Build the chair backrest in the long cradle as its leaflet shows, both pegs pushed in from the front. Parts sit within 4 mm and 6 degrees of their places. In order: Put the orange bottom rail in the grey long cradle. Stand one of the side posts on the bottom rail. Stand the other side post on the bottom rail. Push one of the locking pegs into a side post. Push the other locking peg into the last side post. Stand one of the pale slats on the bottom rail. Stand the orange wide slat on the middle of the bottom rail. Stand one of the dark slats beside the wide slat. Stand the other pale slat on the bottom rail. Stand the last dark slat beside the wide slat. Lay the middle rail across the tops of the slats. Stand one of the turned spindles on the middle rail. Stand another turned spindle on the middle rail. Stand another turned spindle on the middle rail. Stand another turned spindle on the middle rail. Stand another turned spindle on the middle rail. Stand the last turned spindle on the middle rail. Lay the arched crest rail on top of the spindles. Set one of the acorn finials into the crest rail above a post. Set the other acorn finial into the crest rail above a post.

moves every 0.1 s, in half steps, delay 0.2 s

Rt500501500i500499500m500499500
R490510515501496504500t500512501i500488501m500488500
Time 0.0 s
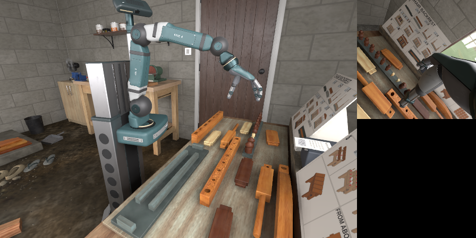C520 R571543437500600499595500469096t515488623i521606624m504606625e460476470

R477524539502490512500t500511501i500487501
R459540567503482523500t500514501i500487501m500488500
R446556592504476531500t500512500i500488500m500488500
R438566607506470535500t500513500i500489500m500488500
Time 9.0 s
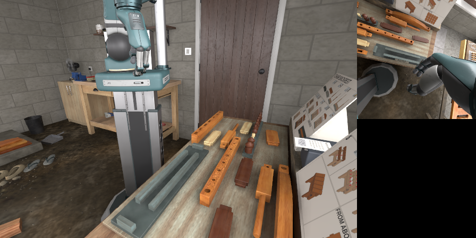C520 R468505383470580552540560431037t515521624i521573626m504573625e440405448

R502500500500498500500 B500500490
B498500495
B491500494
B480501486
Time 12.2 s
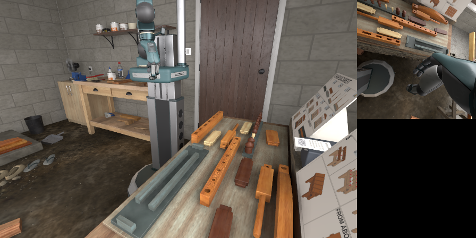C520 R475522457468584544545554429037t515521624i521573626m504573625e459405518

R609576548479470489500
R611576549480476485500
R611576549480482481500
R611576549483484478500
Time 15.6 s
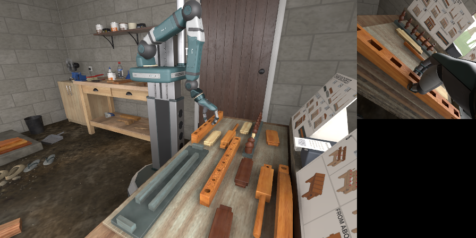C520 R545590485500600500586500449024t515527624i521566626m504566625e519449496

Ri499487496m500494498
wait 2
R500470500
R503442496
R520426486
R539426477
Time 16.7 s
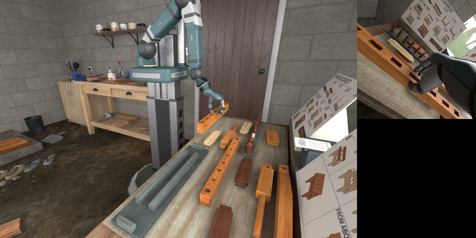C520 R554573480500600500586500449024t515527624i521566626m504566625e511435501

R500498500
R500498500
hold
R503498504
R505498509
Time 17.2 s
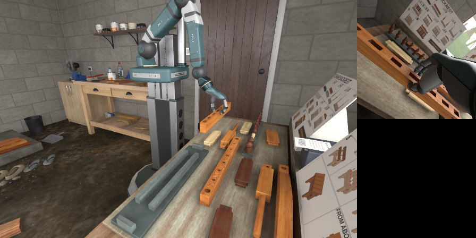C520 R555573480500600500586500449024t515527624i521566626m504566625e511434501

R505498507
R502498502500500500500
hold
hold
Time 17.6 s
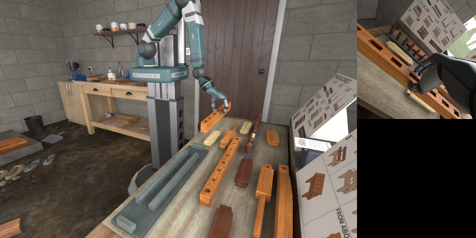C520 R556573481500600501586500449024t515527624i521566626m504566625e511435502

B502500500
B508500500
B516500500
B526500500
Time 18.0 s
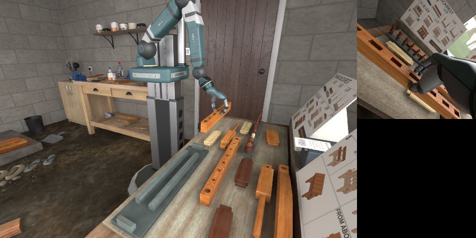C520 R555573480500600501586500449024t515527624i521566626m504566625e510435501

B534500500
B542500500
B549500500
B555500500
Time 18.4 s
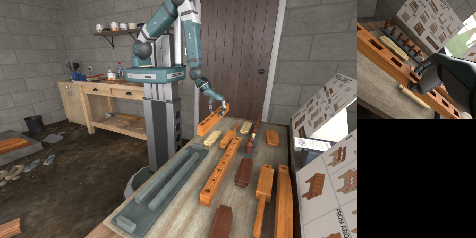C520 R548573468500600501586500449024t515527624i521566626m504566625e504435489

Rt501518495 B560500500
B565500500
B569500501
B571500501
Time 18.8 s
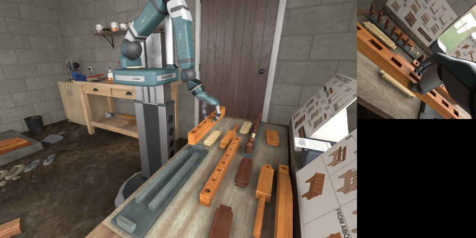C520 R536573447500600501586500449024t515527624i521566625m504566625e491435468

B572500501
B571500501
B571500501
B568500501
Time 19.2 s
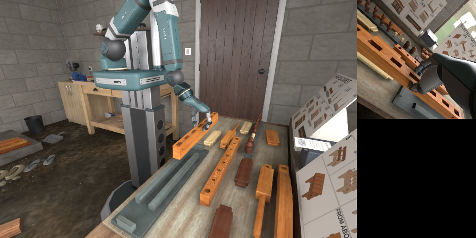C520 R520573421500600501586500450024t515527624i521566625m504566625e475435442

B565500501
B560500501
B556500501
B549500501
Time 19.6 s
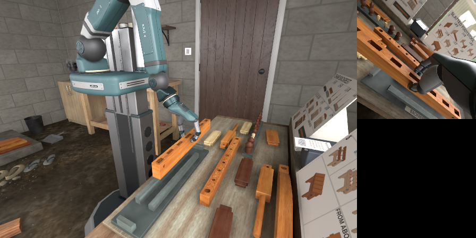C520 R506573397500600501587500450024t515527624i521566625m504566625e461435418

B542500501
B534500501
B526500501
B517500500
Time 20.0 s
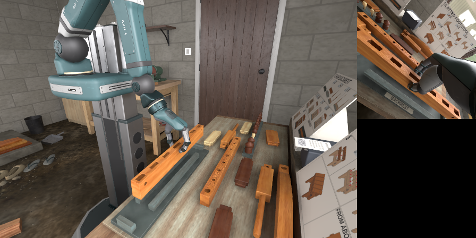C520 R497573381500600501587500450024t515527624i521566625m504566625e452435402

B509500500
hold
hold
hold
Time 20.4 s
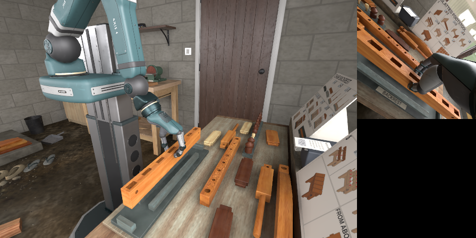C520 R494573377500600501587500450024t515527624i521566625m504566625e450435398

hold
R496510497
R494522497
R496526499
